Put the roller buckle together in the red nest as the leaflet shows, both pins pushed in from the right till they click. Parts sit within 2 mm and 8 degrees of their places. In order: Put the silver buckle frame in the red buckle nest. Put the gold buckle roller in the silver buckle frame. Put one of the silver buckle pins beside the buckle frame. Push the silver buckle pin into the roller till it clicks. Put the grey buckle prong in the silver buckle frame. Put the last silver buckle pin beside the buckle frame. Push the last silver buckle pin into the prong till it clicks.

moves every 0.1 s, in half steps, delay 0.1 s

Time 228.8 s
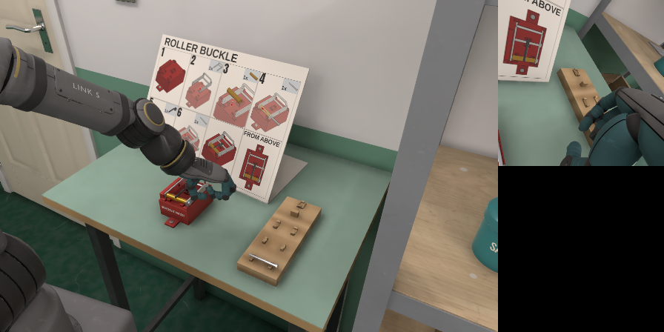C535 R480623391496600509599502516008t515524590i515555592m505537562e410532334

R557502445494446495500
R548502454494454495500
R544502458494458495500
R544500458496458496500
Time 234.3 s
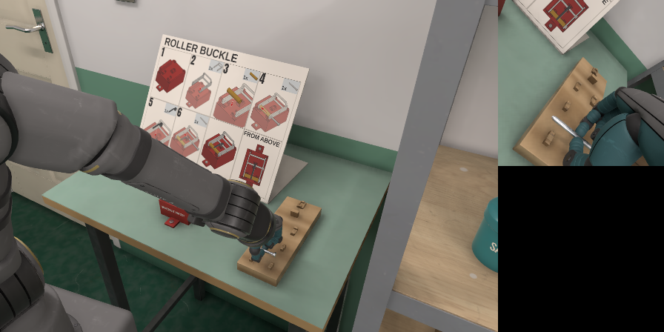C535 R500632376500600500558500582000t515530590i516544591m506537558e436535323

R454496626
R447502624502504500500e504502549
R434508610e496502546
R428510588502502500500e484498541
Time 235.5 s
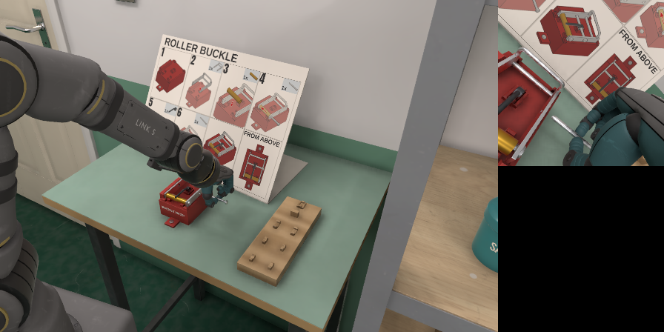C535 R479633406499600500560500580000t515530590i516544591m506537558e432534336

R498502500
R494504499
R494504501
R494502501
R496500504
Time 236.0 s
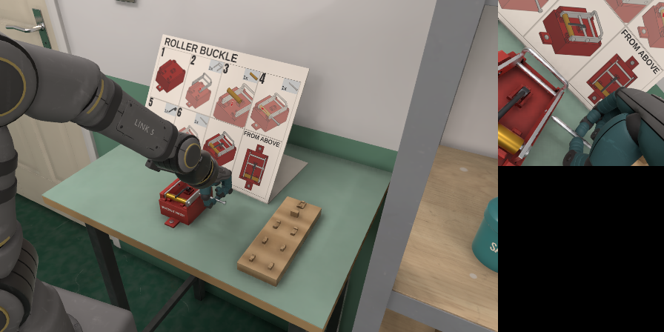C535 R478634406499600500560500580000t515530590i516544591m506537558e432534336

R494498503
R491498505
R489500507
hold
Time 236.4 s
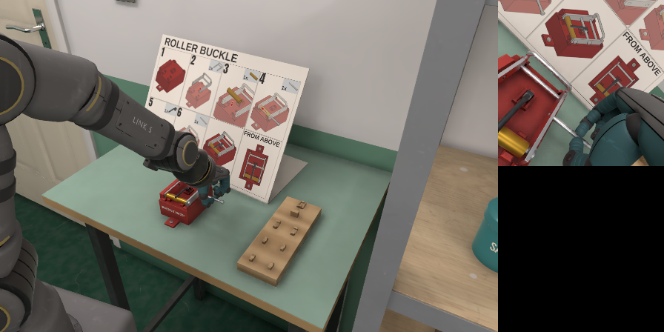C535 R477634407499600500560500580000t515530590i516544591m506537558e431534336

hold
hold
hold
R498500504t501503499
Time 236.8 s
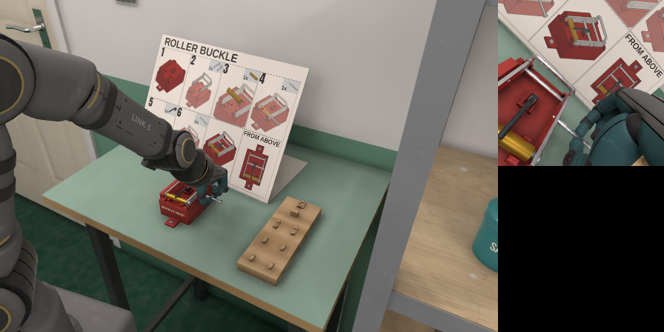C535 R476634407499600500560501580000t515530590i516544591m506537558e431534336

R493500505t501504498i500497499m500500498
R489500507
R485500509m500500497
R485500511i501496498
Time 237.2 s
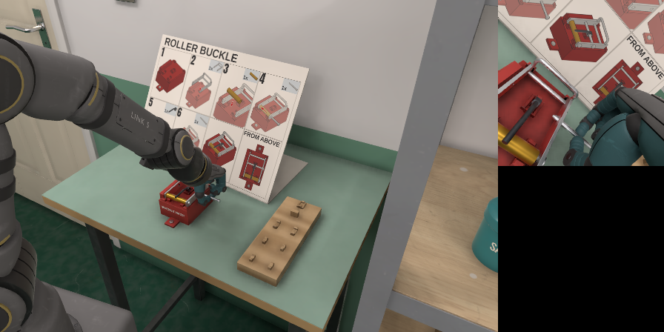C535 R475634408499600500560501580000t515531589i516544592m506537556e431534337

R485500511
R487500509m500501499
R489500507
hold
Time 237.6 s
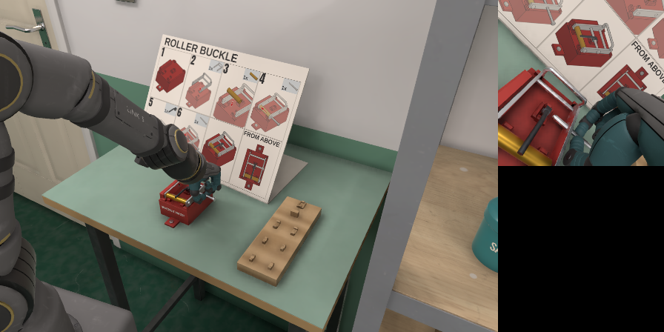C535 R472634410499600500560500580000t515531589i516544592m506538554e430534337

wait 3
Rt501502500i500497499
Rt500501500i500499500
Rt500499500i500501500
Rt500499500i500501500
Rt500498500i500502500
Rt500497500i500503500
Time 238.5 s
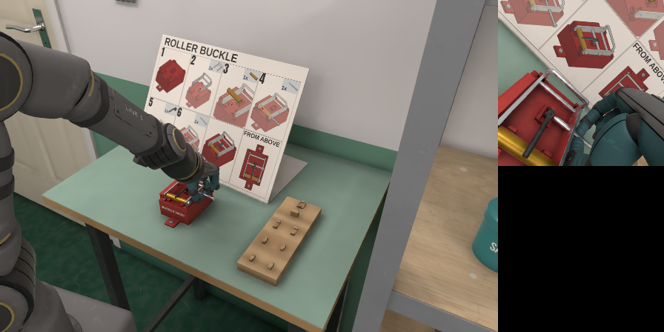C535 R472634410499600500560501580000t514529590i516546592m506538554e430534337

Rt500495500i499506499m500500501
Ri499506499m500499504
Rt500499501m500500505
Rm500500505
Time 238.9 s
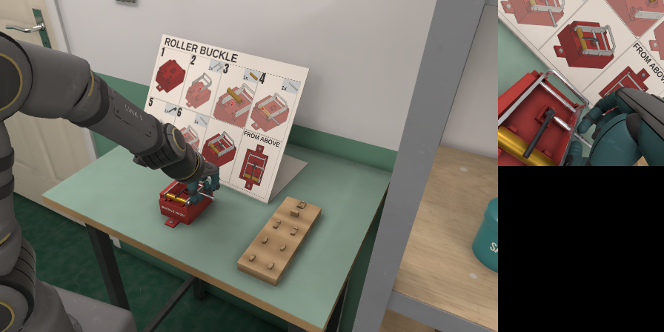C535 R472634410499600500560500580006t514525590i515552591m506537558e430534337

R504498498m500500504
R517498490
R532496479500504498500
R543496474
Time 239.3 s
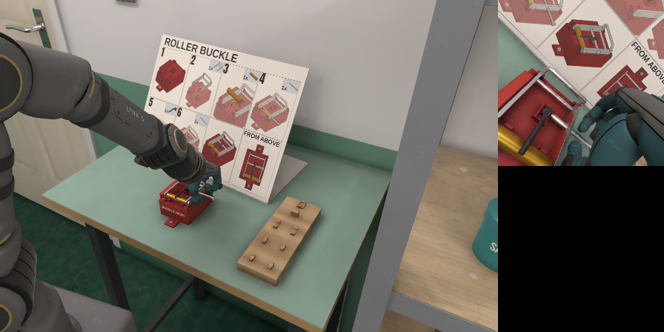C535 R474634408499600500560500580006t514526591i515553591m506537562e431534336

R543496474500504498500
R530496483e518502484
R517498491500502500500
hold
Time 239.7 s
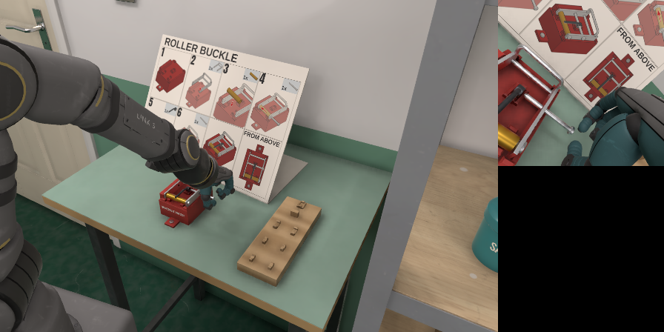C535 R480633405500600500562500579006t514526591i515553591m506537562e433534334

hold
hold
hold
Rt500505500i500495500
R500500500498502500500
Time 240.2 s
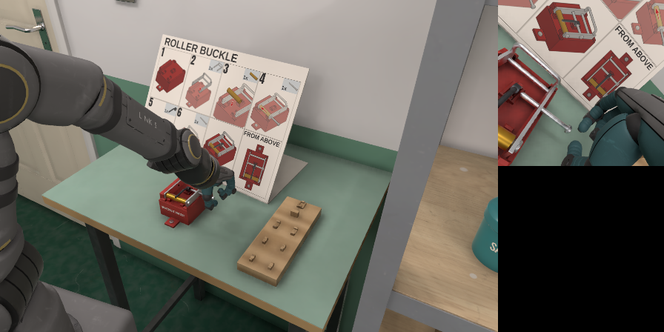C535 R480633405500600501562500578004t514527591i515552592m506537562e433534333

Ri501495500
R498500502t501503500i501495500
R498500502i501495500
R496500504t500503500i500495500e500500496
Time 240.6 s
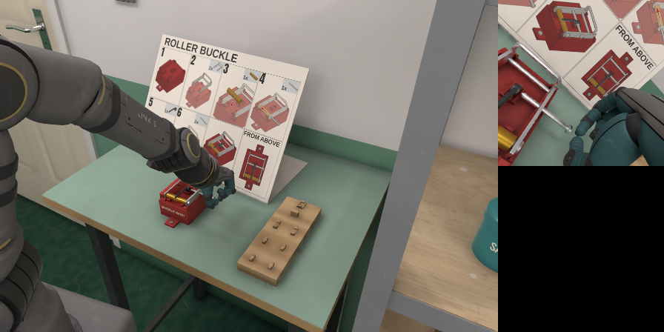C535 R480633405500600500563500578000t515532591i516545592m506537562e433534334

R496498504t500504500e502500496
R493498505t500504500e500500498
R489500507t500501499i500498499e496498502
R485500511t501502498i501497498m500500499e494498503
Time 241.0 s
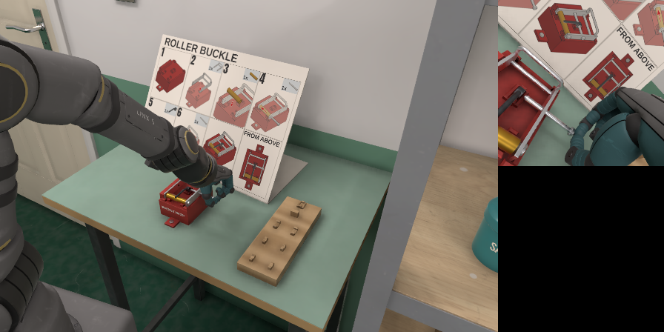C535 R478633406500600500563500578000t514534591i516543592m506537562e433534334

R483500510t501503497i501495497m500500498e494498503
R481500512t502507496i502492495m500500497e494498503
R481500512t502509495i502490494e494498503
R481500512i502491494m500500497e496500502
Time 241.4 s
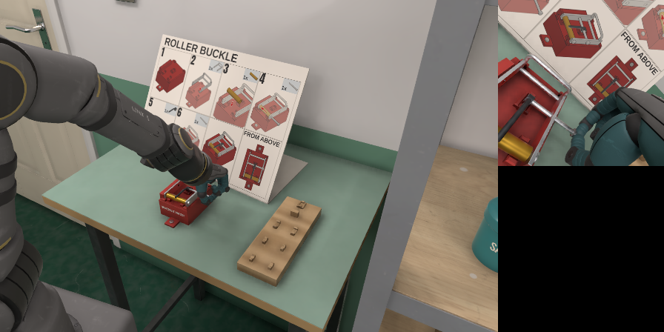C535 R476633407500600500563500578000t514534590i516542592m506537559e432534334

R477500514t502509495e496500502
R475500514m500500497e496498502
R477498514e496498504
R477498514m500500498e496498504
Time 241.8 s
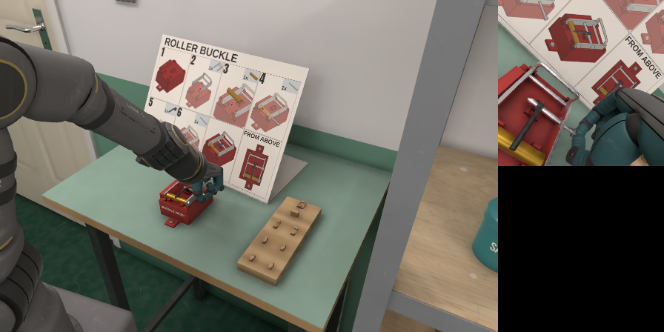C535 R473633408500600500563500578000t514534590i516542592m506537556e432534335

R479500514m500500498e498500502
R479500514m500500498e498500502
R483500512
R485500511m500501498
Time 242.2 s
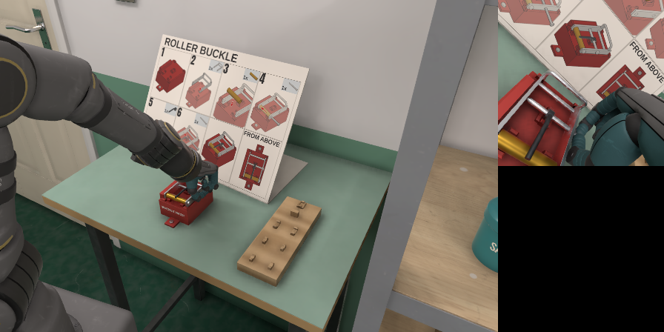C535 R471633410500600500563500578000t514534590i516542592m506537554e432534335

hold
R491500505e502500498
R498500502e505500494
R506498499e509502493
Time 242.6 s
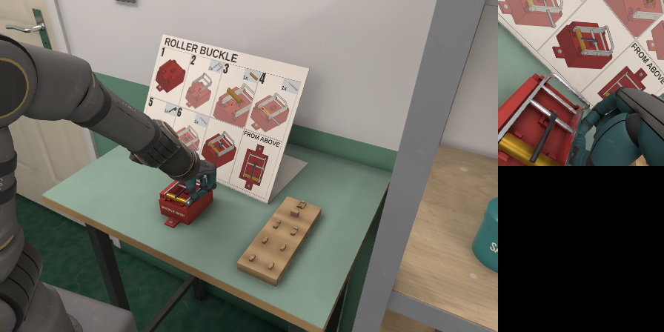C535 R471633410500600500563500578000t514535590i516542592m506538552e432534335

R517498491e509502491
R527496486e509502489
R536494479e511502485
R540492478e514502481
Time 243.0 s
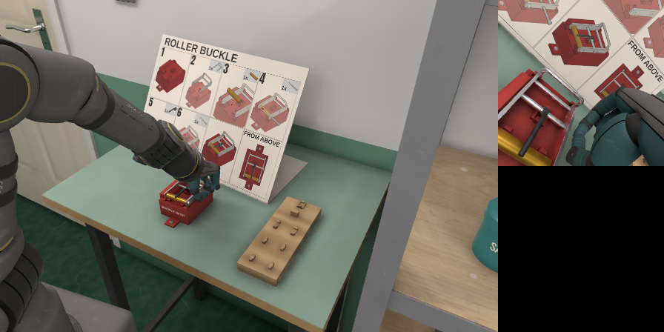C535 R475632407500600500563500578000t514534590i516542592m506538552e434534333

R534492481e514502481
R527492486e512502483
R517494491e507500489
Re505500492
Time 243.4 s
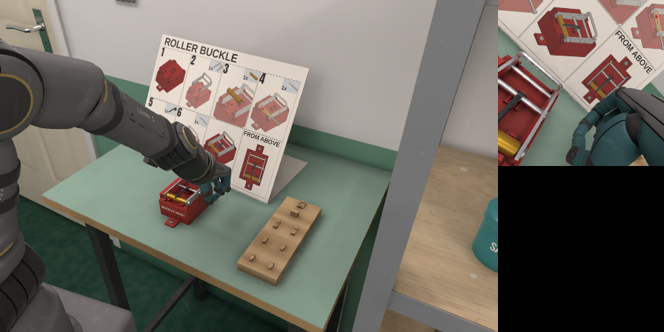C535 R479631405500600500563500578000t514534590i516542592m506538552e436535330

R504498498t501504498i501495497m500500499
Rt501501499i501498498m499500500
Ri501499498m500499502
Rt501501499m500499504
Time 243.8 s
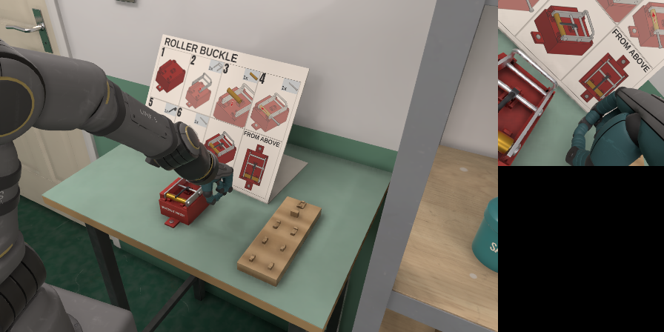C535 R480631405500600500563500578000t514534590i517543591m505538552e436535330

R504490498t500499500i499501499
R508474497t499490501i498510501m500499505
R515452485t499482501i497520501m500499506
R521434472t499481501i498521501m500500506
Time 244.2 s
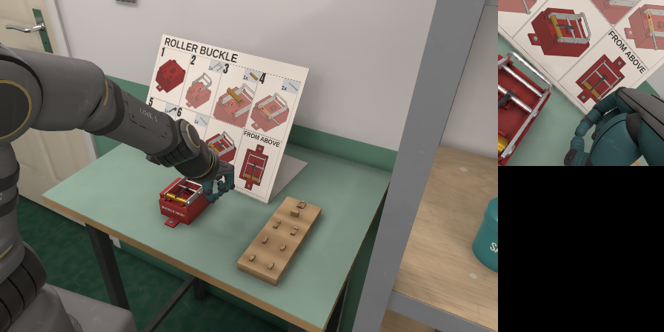C535 R481628404500600500563500578006t514525591i515552592m506536559e436535327

R526422458i498514500
R527416450i499506499
R527420448
R522434454
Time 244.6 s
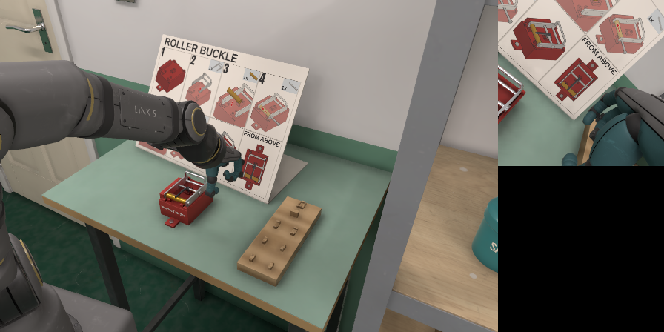C535 R485614397500600500563500578026t513513591i513566591m506537562e436536312

R515456465
R510476483
R505490494
hold
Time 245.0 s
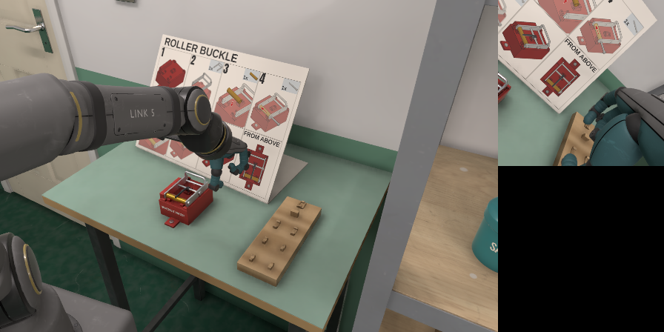C535 R487609392500600500563500578026t513513591i513566591m506537562e436538305

hold
hold
hold
hold
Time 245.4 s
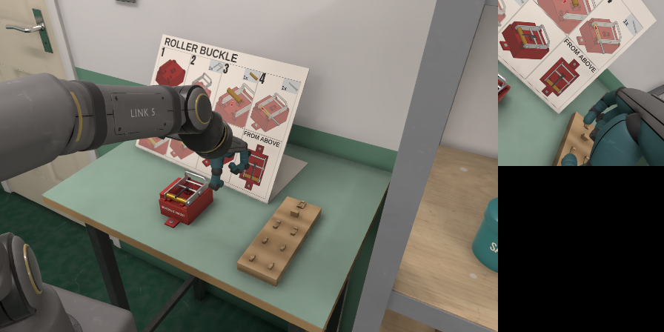C535 R487609392500600500563500578026t513513591i513566591m506537562e436538305

hold
hold
hold
hold
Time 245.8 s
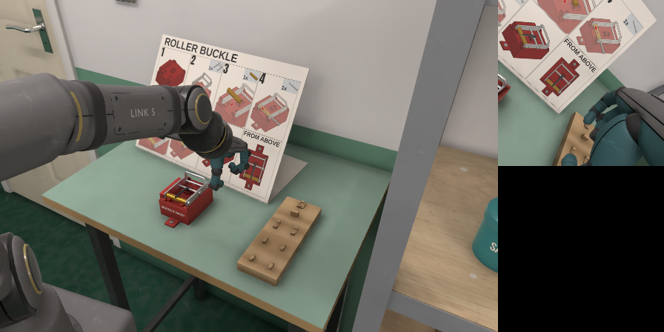C535 R487609392500600500563500578026t513513591i513566591m506537562e436538305

done
